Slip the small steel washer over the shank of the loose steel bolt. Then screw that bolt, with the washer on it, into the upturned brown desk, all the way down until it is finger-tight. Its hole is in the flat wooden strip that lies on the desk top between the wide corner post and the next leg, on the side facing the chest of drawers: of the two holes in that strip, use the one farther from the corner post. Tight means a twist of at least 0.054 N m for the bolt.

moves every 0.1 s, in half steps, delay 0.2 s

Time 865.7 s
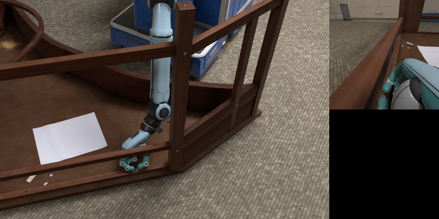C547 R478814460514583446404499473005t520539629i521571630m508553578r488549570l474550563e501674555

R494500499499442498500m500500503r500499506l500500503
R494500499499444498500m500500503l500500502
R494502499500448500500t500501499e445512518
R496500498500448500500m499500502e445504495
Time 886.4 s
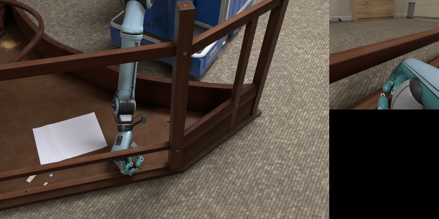C547 R478814460546583469445500417003t521541628i522571630m507552588r488547579l474547570e479677561

Ri500495500
Rt500504500i500495500
R502500499500502500500t500499500i501495500
Ri501495500
Rt500500499i500499499
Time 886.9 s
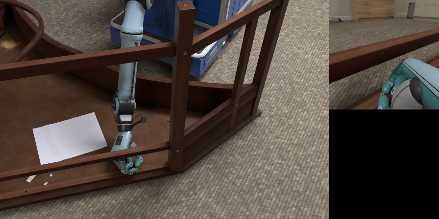C547 R478814460547583469445500417000t521544628i522567630m507552588r488547579l474547570e479677561

Rt501506497i501497497m500500499r500501498l501500499
R501500502500502500500t501510495i501493495m500500496r500500496l501500497
R500500500500512500500t502513494i502489494
R501500502500526500500t501508496i501493496m500500496r500500496l501501497e530508525
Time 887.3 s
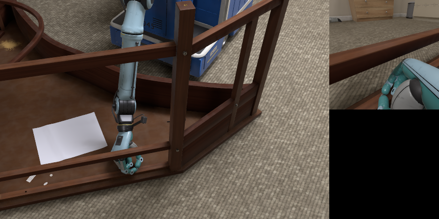C547 R478814460546583469444500417000t521543628i522565630m507552588r488548578l475547570e479677561

R501500502500538500500t501506497i501495497m500500496r500500497l501501497e542504520
R502498503500546500500t501508496i501494496m500500496r500500497e547496508
R502500503500548500500t501509496i501493496m500500496r500500497l500500497e548488490
R504500502500550500500t502510495i502492495m500500496r500501497
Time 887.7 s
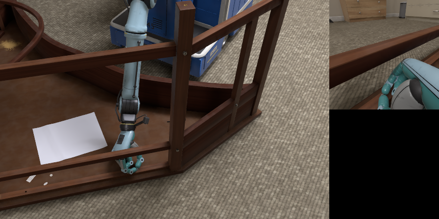C547 R478814460542583464435500424000t520543628i522565630m508552583r489548574l475547566e483678564

R504500502500554500500t502511494i502490494m500500496r500501497l500500497
R506500501501560502500t502513494i502489494m500500497r499501497l500501498
R506500501501564502500m500501497
R506500501501564502500r499501498l500501499
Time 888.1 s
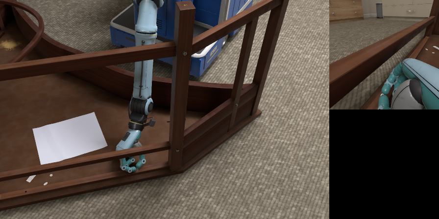C547 R478814460531582453416501446000t520543628i522565630m508552577r489548570l475547563e490676561

R506500501501560502500m500501499r500502499l500501499
R503500500501542502500
R502500499
Ri502490493r500501499
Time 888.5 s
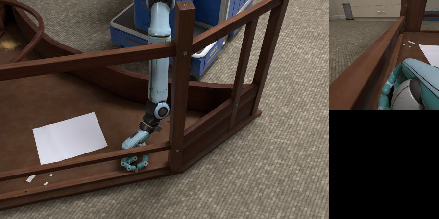C547 R478814460512582445402501479000t520543628i522565630m508553575r488549567l474549561e501675555

hold
hold
Rt502509495i502493495
Rt500503499i500498499
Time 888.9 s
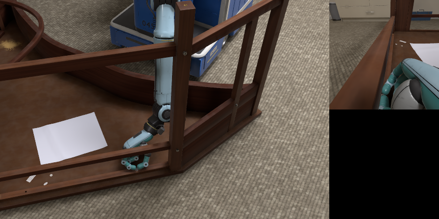C547 R478814461507583444401500489000t520543628i522565630m508553575r488551567l474549561e503675554

Rt500499500i500501500
R499500498500494500500
R498500497500474500500t500498500i500501500e477500519
R495500497500452500500t500498500i500502500
R493498498500440500500t500496500i499504500
R494498499500440500500
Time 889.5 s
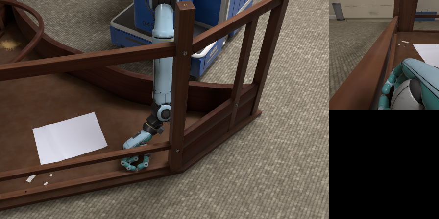C547 R478814460511583445402500481000t520542628i522566630m508553575r488551567l474549561e502675555

R497500500500444500500m500500501r500500501l500500501
R497500500499448498500t501501500i500502500m500499506r500499502l501497503
R496500498499450498500m500498509r500498507l501498506e452522539
R494500499499452498500t500502500m500498509r500499505l500499504e452514520
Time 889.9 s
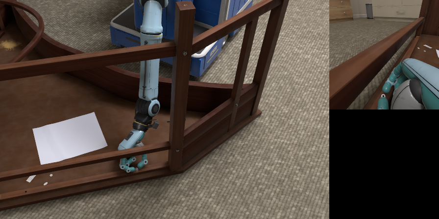C547 R478814460528583452414499450005t520538628i521570630m508553575r488551567l474549561e493676561

R496500498500452500500m500500503r500499503l500500503e449502494
R496500498500452500500t500501500m500500503r500500502l500500502e446492477
R498498497500454497500m500500503r500500502e447488466
R499498498500468497500m500500503r500500502l500500502e460490473
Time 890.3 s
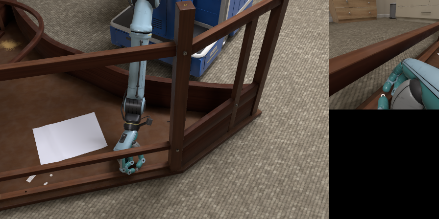C547 R478815460540583461431499428003t520540628i522571630m508551584r489549573l474547566e486678565

Rm500501502r500500502l500500502
Rr500500502
Rr500500502l501500502
Rr500499502
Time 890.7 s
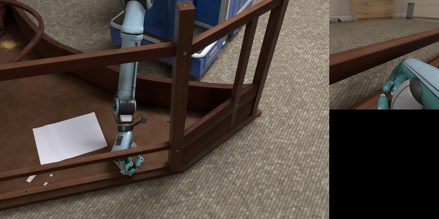C547 R478814460546583469444500417003t521541628i522571630m508552588r489549576l474547569e479677561

Rr500499502
R501500502t500504500i500496500
Rt500505500i500495500
Ri501495500
Rt500499500i501495500
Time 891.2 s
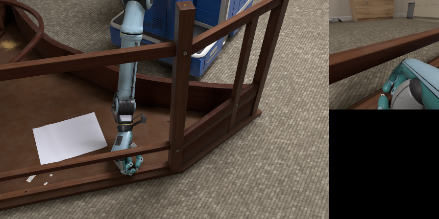C547 R478814460547583469444500417000t521543628i522569630m508552588r489548578l475547571e479677561

Ri501495500
R500500500500502500500t500502498i500498498
Rt501508496i501494496m500500497r500500497l500500498
Rt502513494i502490493m500500496r500500496l500500497
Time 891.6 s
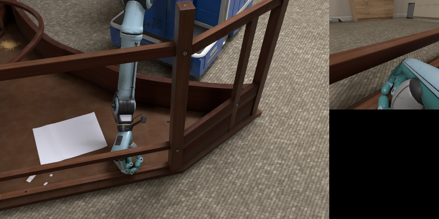C547 R478814460547583469444500417000t520543629i522565631m508552588r489548579l475547571e479677561

R500500500500512500500t502513494i502489493l501500497
R501500502500526500500i502488493m500500496r500500497l501501497e530508522
R503500500500540500500m500500496r500500497l501501497e546506525
R504500502500548500500m500500496r499500497e550498508
